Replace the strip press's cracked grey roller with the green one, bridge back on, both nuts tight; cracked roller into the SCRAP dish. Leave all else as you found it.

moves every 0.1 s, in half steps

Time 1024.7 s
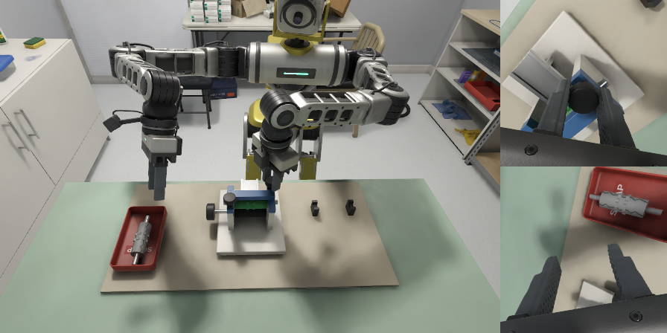C544 R449616352488587452453538580050e418585438 L512630372500600501555500416036e577589399

hold
hold
L500502500500476500500
L500502500500432500500
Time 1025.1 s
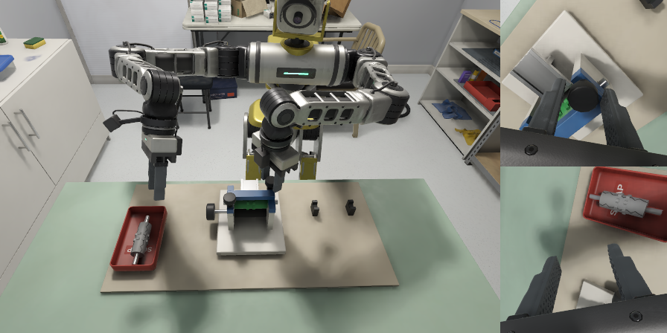C544 R449616352488587452453538580050e418585438 L512630372500600500560500420038e577589399

L500500500500398500500
L500500500500388500500
L500500500500386500500
L500500500500386500500
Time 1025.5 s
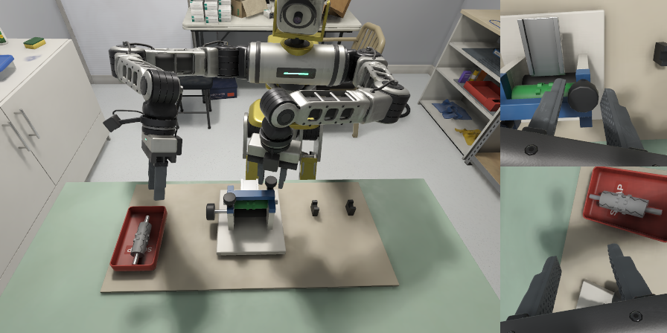C544 R449616352488587452453538580050e418585438 L512630372500600500599500485038e578588399

L500500500500386500500
L500500500500386500500
L500500500500386500500
L500500500500386500500
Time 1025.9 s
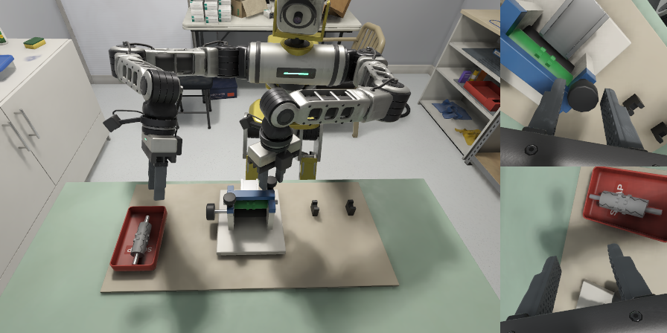C544 R449616352488587452453538580050e418585438 L512630372500600500577500563038e578587400

L500500500500386500500
L500500500500386500500
L500500500500384500500
L500500500500384500500
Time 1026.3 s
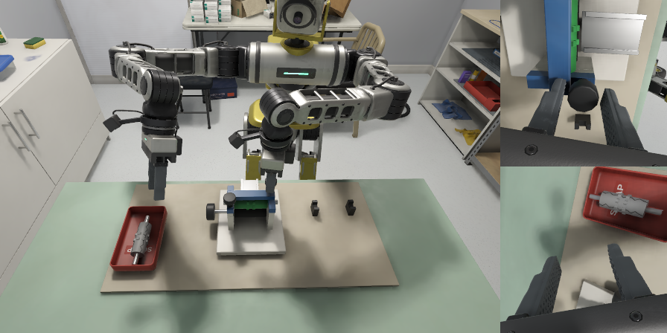C544 R449616352488587452453538580050e418585438 L512630372500600500515500599038e578586400

L500500500500386500500
L500500500500386500500
L500500500500386500500
L500500500500386500500
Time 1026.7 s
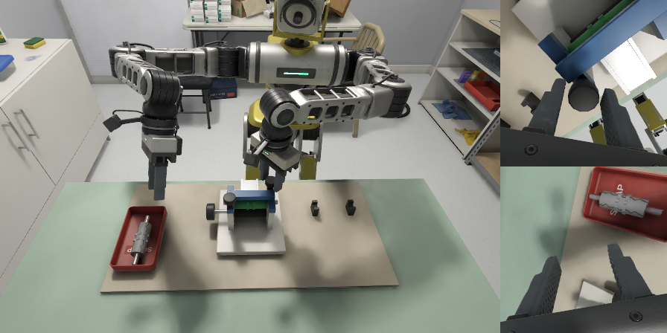C544 R449616352488587452453538580050e418585438 L512630372500600500429500570038e578585400

L500500500500386500500
L500500500500386500500
L500500500500386500500
L500500500500386500500
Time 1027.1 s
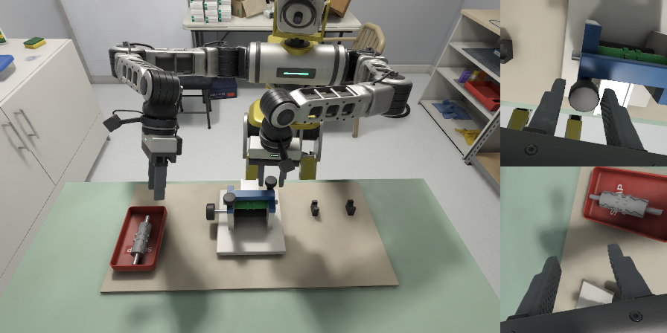C544 R449616352488587452453538580050e418585438 L512630372500600500400500494038e578584400

L500500500500386500500
L500500500500386500500
L500500500500410500500
L500500500500456500500
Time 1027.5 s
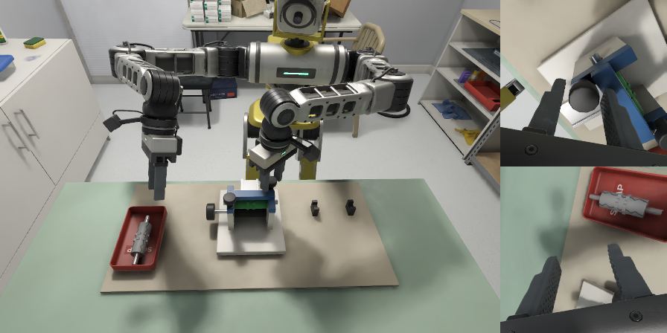C544 R449616352488587452453538580050e418585438 L512630372500600500433500426038e578582401

hold
hold
L500500500500500500500
hold
L500500500500500500462
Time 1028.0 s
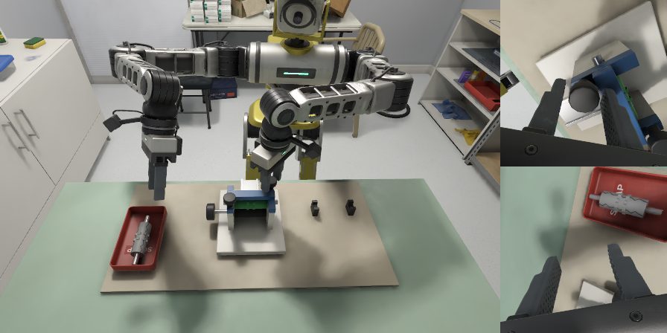C544 R449616352488587452453538580050e418585438 L512630372500600500437500423038e578582401

hold
hold
hold
L500500500500526500500
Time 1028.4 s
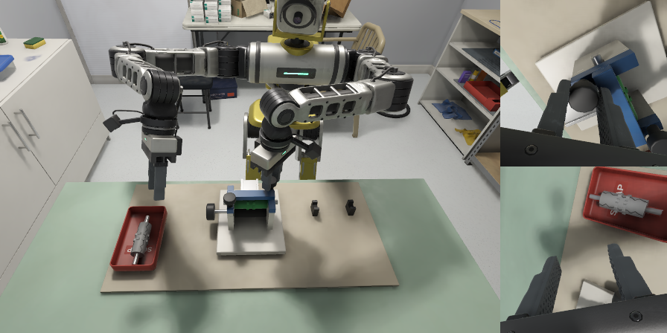C544 R449616352488587452453538580050e418585438 L512630372500600500435500424028e578582401

L500500500501570499500
L501500501500602500500
L501500501500612500500
L501500501500614500500
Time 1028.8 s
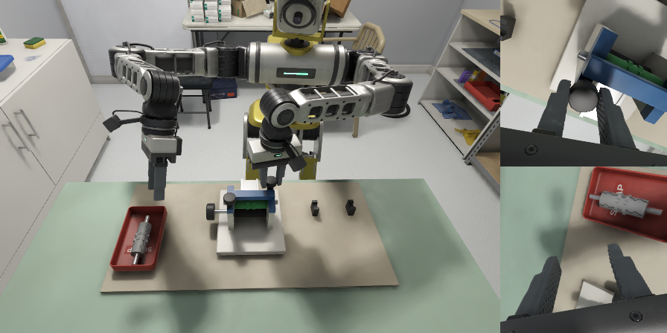C544 R449616352488587452453538580050e418585438 L512630372500600500403500476028e578583400

L501500501500614500500
L501500501500614500500
L501500501500614500500
L501500501500614500500
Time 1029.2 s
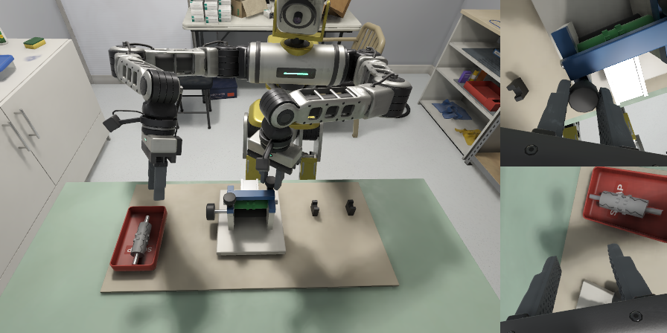C544 R449616352488587452453538580050e418585438 L512630372500600500423500564028e578585400

L501500501500614500500
L501500501500614500500
L501498501500614500500
L501498501500616500500
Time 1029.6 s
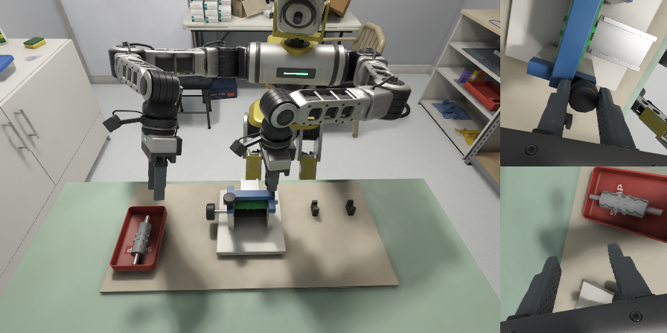C544 R449616352488587452453538580050e418585438 L512630372500600500496500600028e578586400

L501498501500616500500
L501498501500614500500
L501498501500614500500
L501498501500614500500
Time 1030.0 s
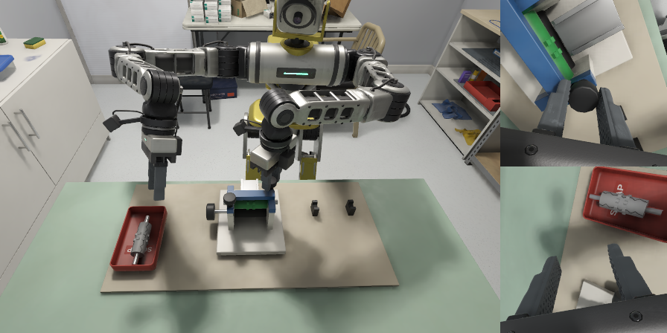C544 R449616352488587452453538580050e418585438 L512630372500600500572500570028e578587400

L501498501500614500500
L500498500500614500500
L500498500500614500500
L500498500500614500500
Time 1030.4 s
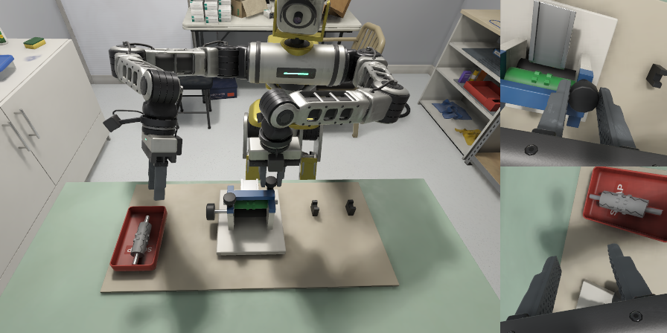C544 R449616352488587452453538580050e418585438 L512630372500600500600500494028e577588399

L500498500500614500500
L500498500500616500500
L500498500500616500500
L500498500500590500500
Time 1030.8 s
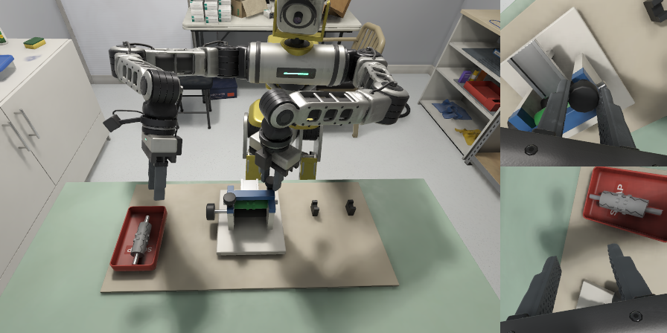C544 R449616352488587452453538580050e418585438 L512630372500600500563500422028e577589399

L500498500500544500500
L500498500500512500500
hold
hold
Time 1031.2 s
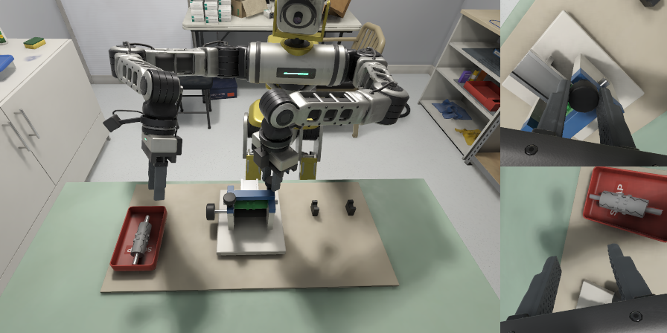C544 R449616352488587452453538580050e418585438 L512630372500600500554500416028e577589399

L500498500500500500510
hold
hold
hold
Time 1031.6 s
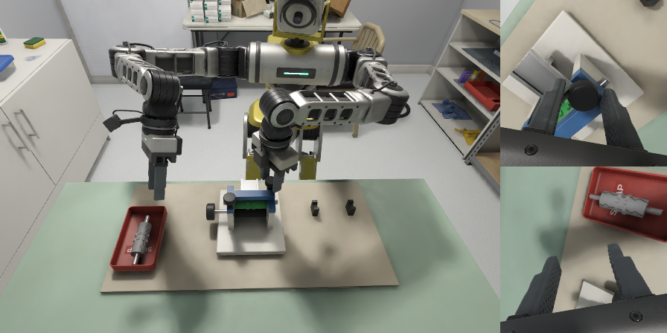C544 R449616352488587452453538580050e418585438 L512630372500600500554500416038e577589399

L500500500500474500500
L500500500500430500500
L500500500500398500500
L500500500500388500500
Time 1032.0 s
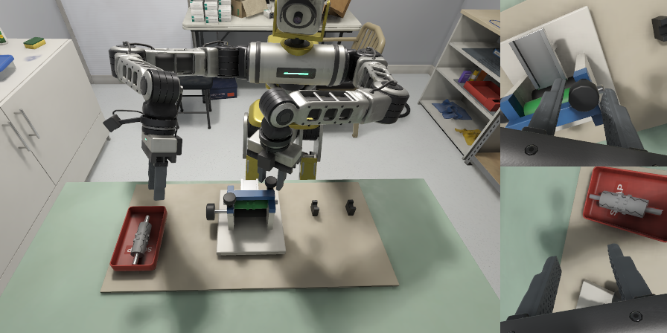C544 R449616352488587452453538580050e418585438 L512630372500600500589500455038e577588399

L500500500500386500500
L500500500500386500500
L500502500500386500500
L500502500500386500500
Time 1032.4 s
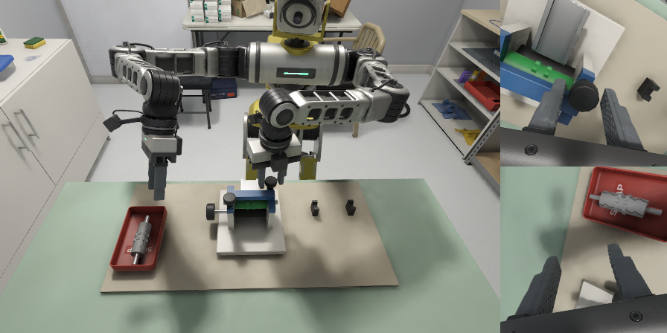C544 R449616352488587452453538580050e418585438 L512630372500600500593500536038e577588400

L500500500500386500500
L500498500500386500500
L500500500500386500500
L500500500500386500500
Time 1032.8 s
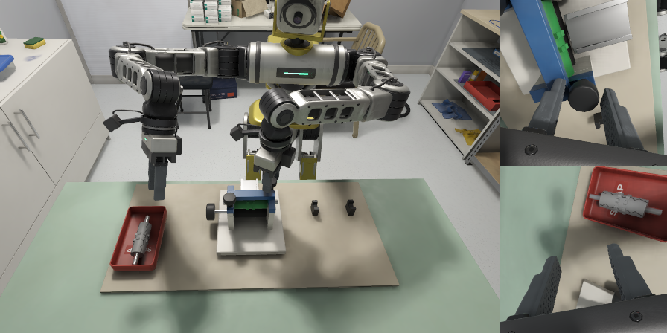C544 R449616352488587452453538580050e418585438 L512630372500600501536499593038e577587400

L501500501500386500500
L501500501500386500500
L500500500499386499500
L499500499499384499500
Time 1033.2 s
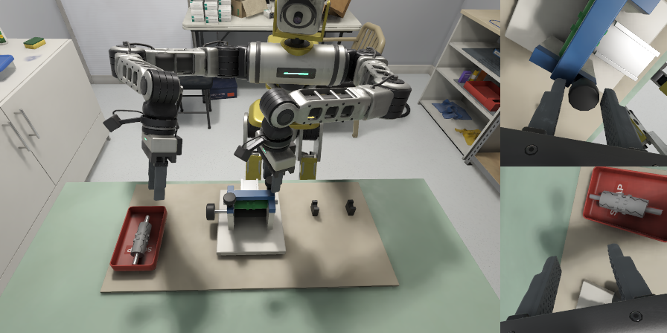C544 R449616352488587452453538580050e418585438 L512630372501600500454500589038e578586400

L500500500500386500500
L500500500500386500500
L500500500500386500500
L500500500500386500500
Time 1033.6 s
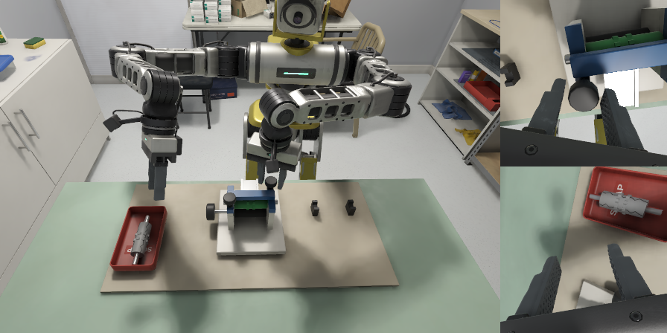C544 R449616352488587452453538580050e418585438 L512630372500600500403500526038e578584400

L500500500500386500500
L500500500500386500500
L500500500500386500500
L500500500500386500500
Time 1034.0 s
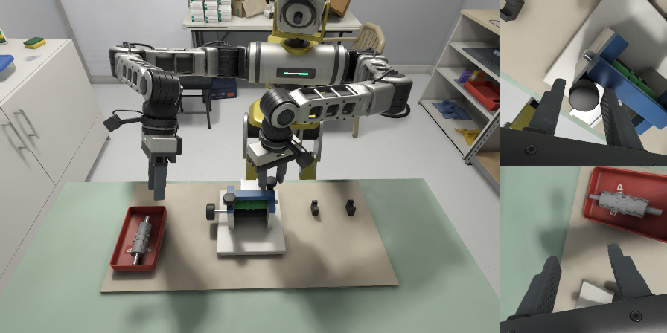C544 R449616352488587452453538580050e418585438 L512630372500600500416500445038e578583400

L500500500500410500500
L500500500500454500500
hold
hold
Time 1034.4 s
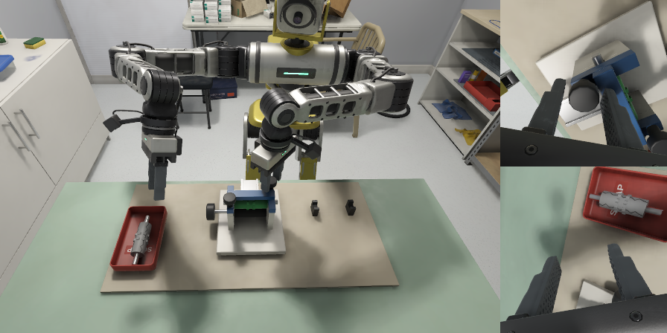C544 R449616352488587452453538580050e418585438 L512630372500600500437500422038e578582401

hold
hold
hold
L500502500
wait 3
L500500500500500500462
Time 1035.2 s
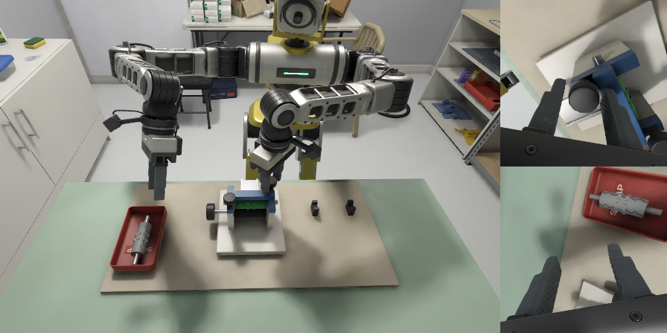C544 R449616352488587452453538580050e418585438 L512630372500600500437500423038e578582401

hold
hold
hold
L500500500500526500500
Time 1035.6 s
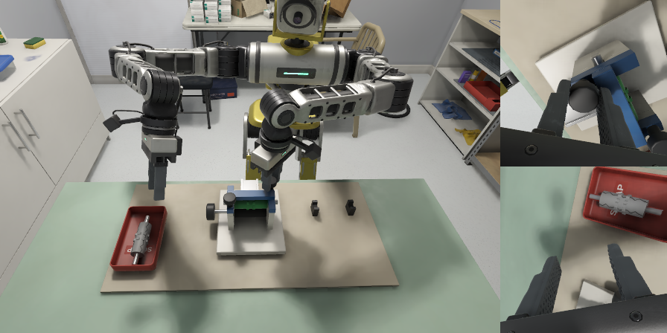C544 R449616352488587452453538580050e418585438 L512630372500600500437500423028e578582401

L500500500500570500500
L500500500500602500500
L500500500500612500500
L500500500500614500500
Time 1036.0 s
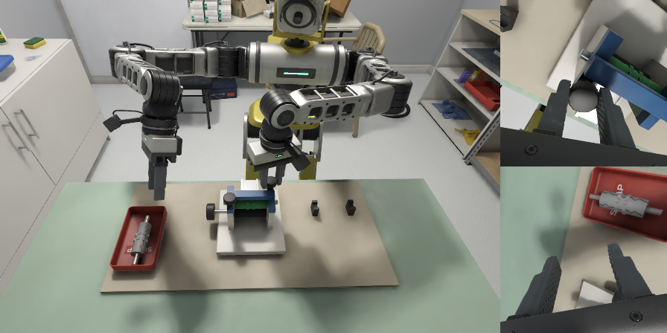C544 R449616352488587452453538580050e418585438 L512630372500600500403500476028e578584400

L501498501500614500500
L501498501500614500500
L501498501500614500500
L500498500500614500500
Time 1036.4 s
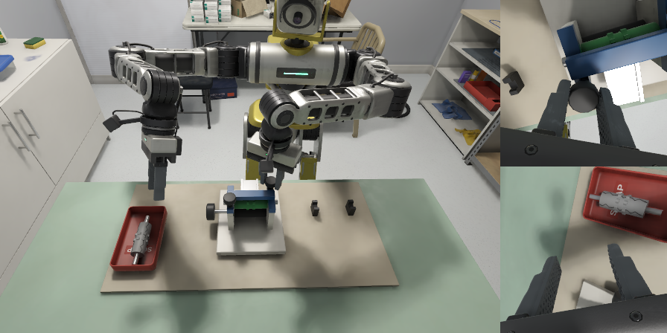C544 R449616352488587452453538580050e418585438 L512630372500600500417500556028e578585400

L500498500500614500500
L501498501500614500500
L501498501500616500500
L501498501500616500500
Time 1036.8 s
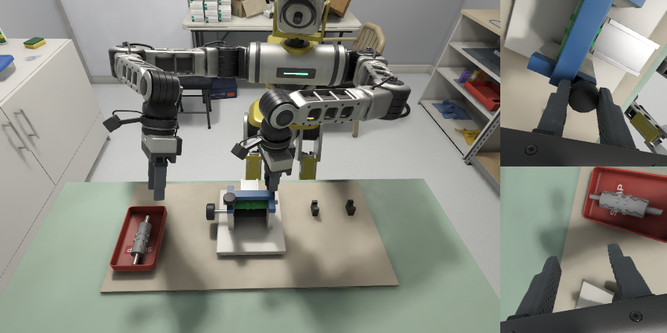C544 R449616352488587452453538580050e418585438 L512631372500600500486500599028e578586400

L501498501500614500500
L500498500500614500500
L500498500500614500500
L500498500500614500500
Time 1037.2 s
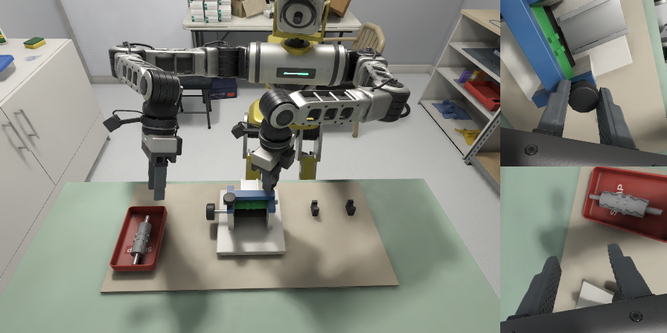C544 R449616352488587452453538580050e418585438 L512631372500600500564500577028e577587400

L500498500500614500500
L500498500500614500500
L500498500500614500500
L500498500500614500500
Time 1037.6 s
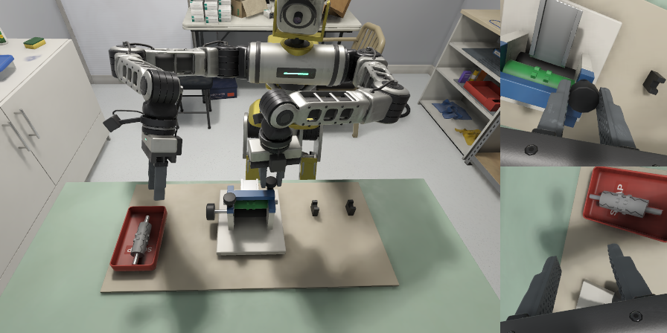C544 R449616352488587452453538580050e418585438 L512631372500600500600500504028e578588399

L500498500501614499500
L500498500501616499500
L500498500500616500500
L500498500500590500500
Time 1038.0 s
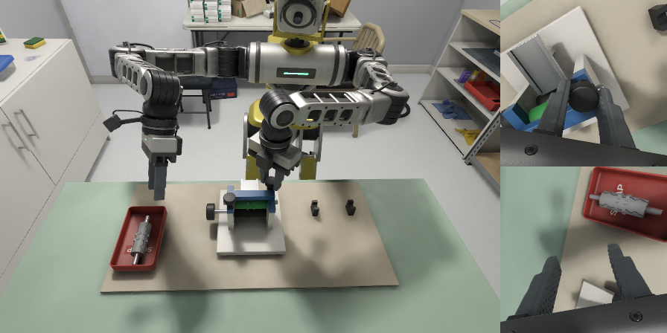C544 R449616352488587452453538580050e418585438 L512631372500600500570500428028e577589399

L500498500500544500500
hold
hold
L500498500500500500500
hold
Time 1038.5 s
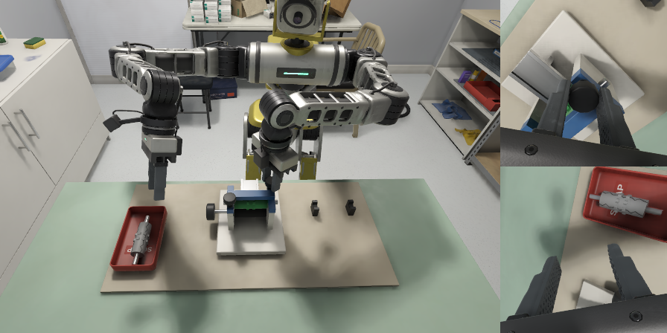C544 R449616352488587452453538580050e418585438 L512631372500600500554500416028e577589399

L500498500500500500510
hold
hold
hold
L500500500500476500500
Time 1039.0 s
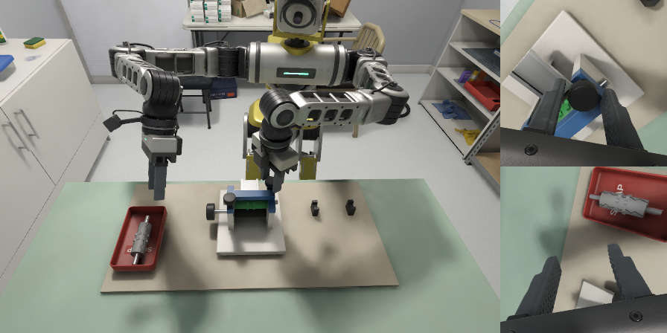C544 R449616352488587452453538580050e418585438 L512630372500600500554500416038e577589399

L500500500500432500500
L500500500500400500500
L500500500500388500500
L500500500500388500500
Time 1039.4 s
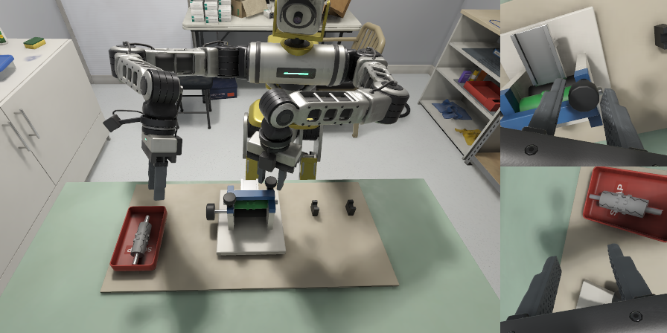C544 R449616352488587452453538580050e418585438 L512630372500600500593500464038e577588399

L500500500500388500500
L500500500500388500500
L500500500500388500500
L500500500500388500500
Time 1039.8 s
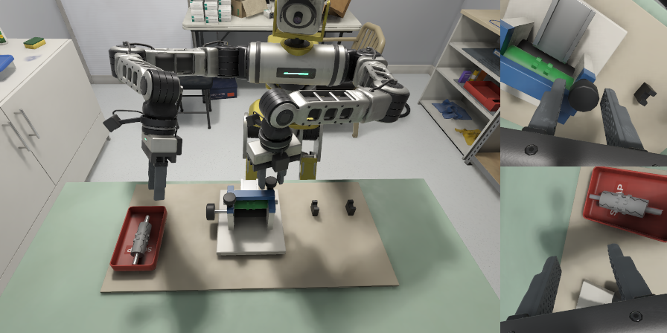C544 R449616352488587452453538580050e418585438 L512630372500600500590500544038e577588400

L500500500500386500500
L500500500500386500500
L500500500500388500500
L500500500500388500500
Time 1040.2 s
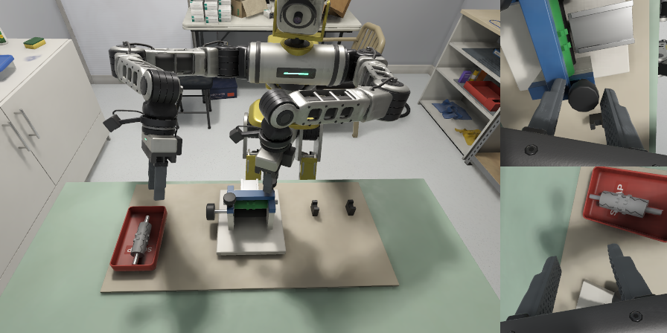C544 R449616352488587452453538580050e418585438 L512630372500600500538500592038e577587400

L501500501500388500500
L500500500500388500500
L500500500500388500500
L500500500500388500500
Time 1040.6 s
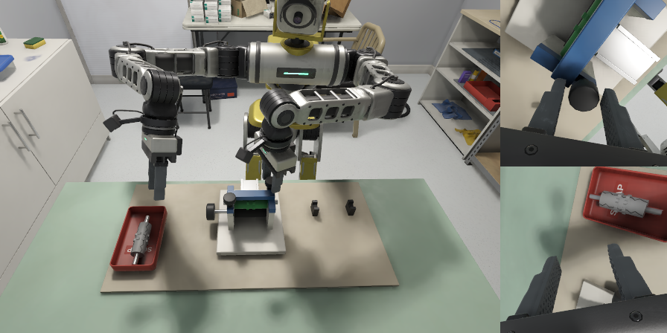C544 R449616352488587452453538580050e418585438 L512630372500600500449500586038e578586400

L500500500499388499500
L500500500499388499500
L500500500500388500500
L500500500500388500500
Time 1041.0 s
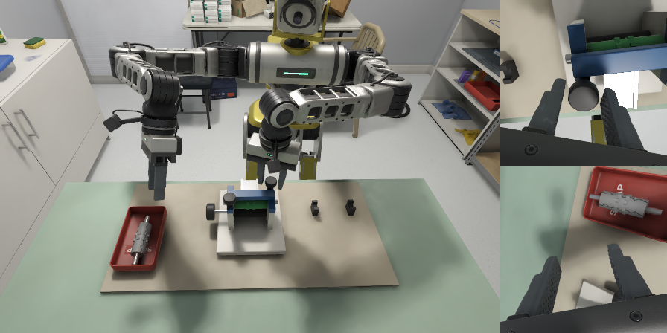C544 R449616352488587452453538580050e418585438 L512630372500600500402500522038e578584400

L500500500500388500500
L500500500500388500500
L500500500500386500500
L500500500500386500500
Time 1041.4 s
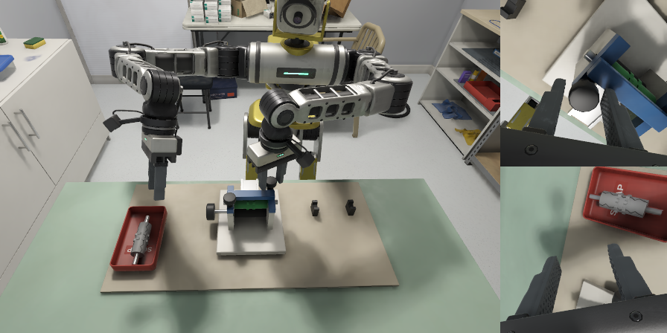C544 R449616352488587452453538580050e418585438 L512630372500600500418500443038e578583400

L500500500500388500500
L500500500500414500500
L500500500500456500500
hold
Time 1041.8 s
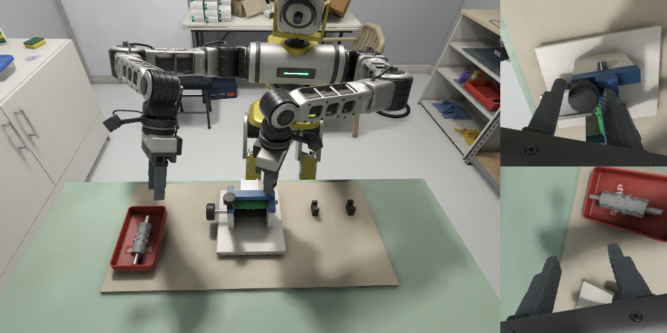C544 R449616352488587452453538580050e418585438 L512630372500600500465500406038e578581401

hold
L500500500500500500462
hold
hold
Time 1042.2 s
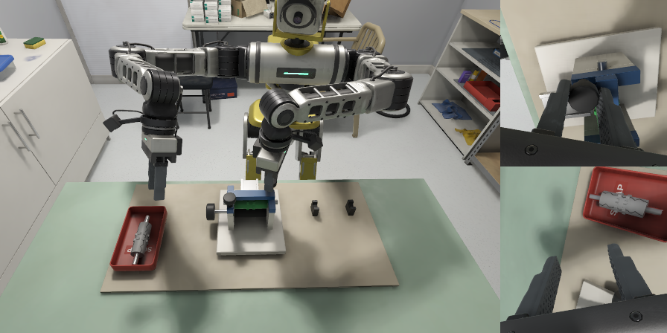C544 R449616352488587452453538580050e418585438 L512630372500600500466500406029e578581401

hold
L500500500500508500500
L500500500500546500500
L500500500500588500500
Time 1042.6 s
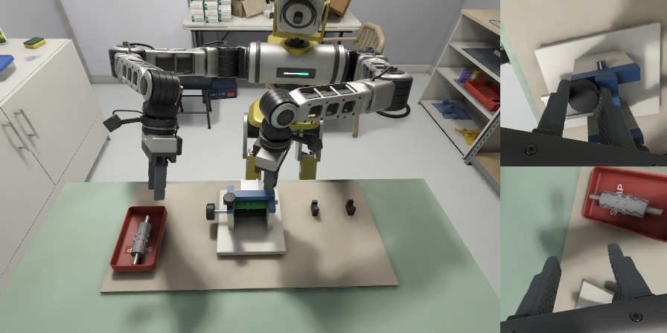C544 R449616352488587452453538580050e418585438 L512630372500600500453500412028e578582401

L500500500500608500500
L500500500500612500500
L500500500500612500500
L500500500500612500500
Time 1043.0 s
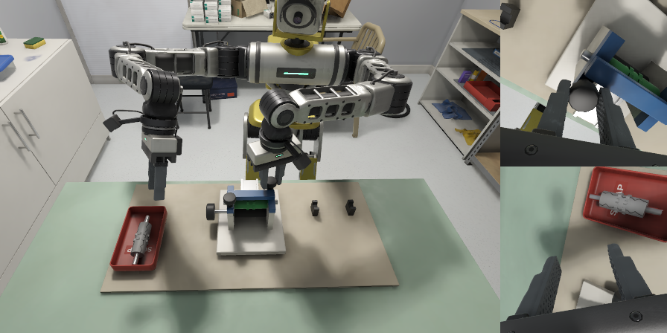C544 R449616352488587452453538580050e418585438 L512630372500600500404500472028e578583400

L501500501500614500500
L501500501500614500500
L501500501500612500500
L501500501500612500500
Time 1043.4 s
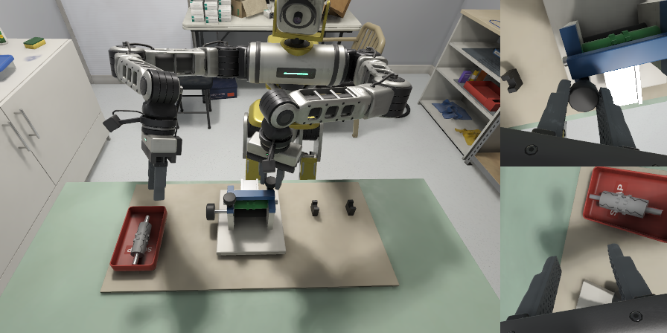C544 R449616352488587452453538580050e418585438 L512630372500600500415500552028e578585400

L501500501500612500500
L501500501500612500500
L501500501500612500500
L501500501500614500500
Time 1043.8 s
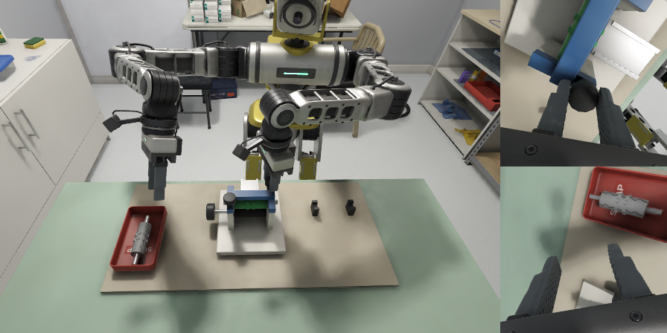C544 R449616352488587452453538580050e418585438 L512630372500600500480500598028e578586400

L501498501500614500500
L501498501500612500500
L501498501500612500500
L500498500500612500500
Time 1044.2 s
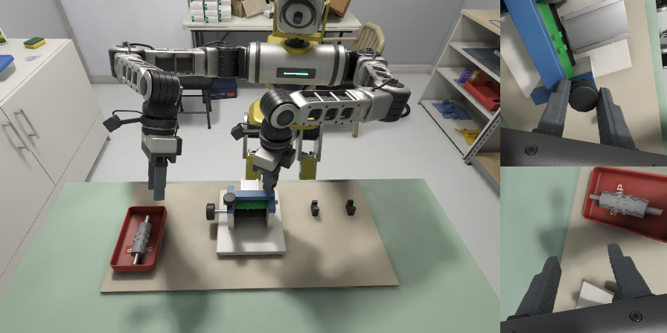C544 R449616352488587452453538580050e418585438 L512630372500600500558500581028e578587399

L500498500500612500500
L500498500500612500500
L500498500500614500500
L500498500500614500500
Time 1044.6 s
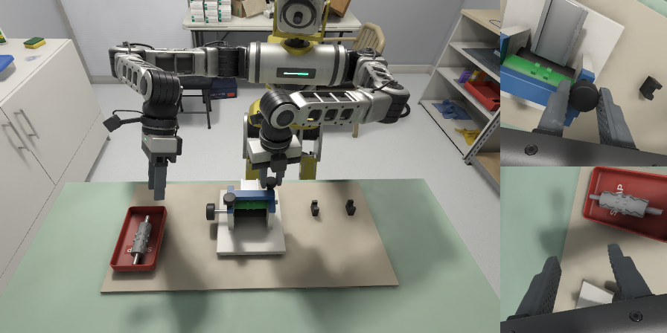C544 R449616352488587452453538580050e418585438 L512630372500600500599500513028e577588399

L500498500500612500500
L500498500500614500500
L500498500500616500500
L500498500500610500500
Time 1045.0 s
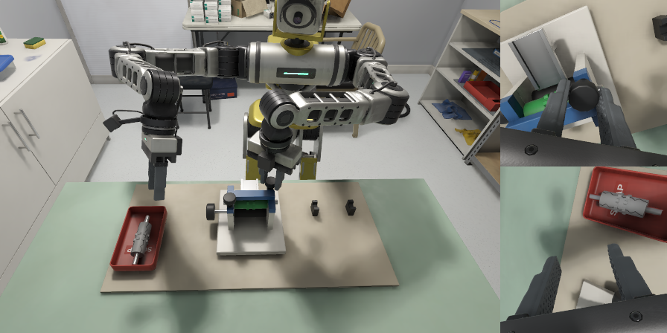C544 R449616352488587452453538580050e418585438 L512630372500600500578500437029e577589399

L501500501500572500500
L501500501500530500500
hold
hold
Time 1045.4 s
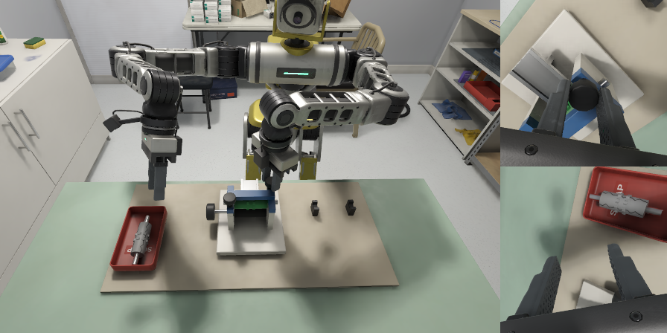C544 R449616352488587452453538580050e418585438 L512630372500600500556500417028e577589399

L501500501500504500522
hold
hold
hold
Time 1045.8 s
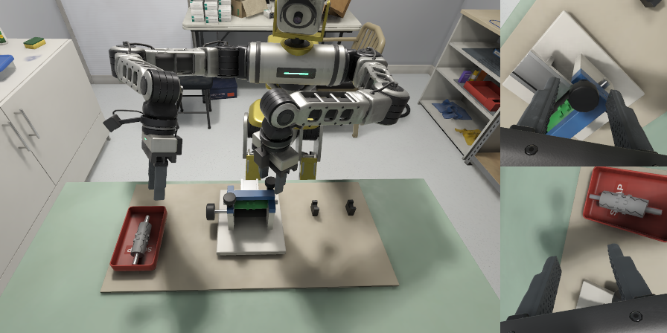C544 R449616352488587452453538580050e418585438 L512630372500600500554500416050e578589399

L500498500
L500492500
L501482499
L503468497497496500500
